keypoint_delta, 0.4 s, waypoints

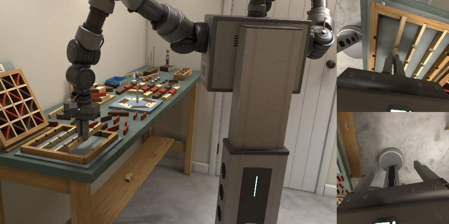R 421 202 1657, 0 100 0, 100 0 8, 110. L -267 450 1092, 0 100 3, -96 0 28, 7. Base. Camera 505, 1 30 95, 100 -5 0

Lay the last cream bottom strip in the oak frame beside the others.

R500500500 L501504500507499497494499501 B500500500
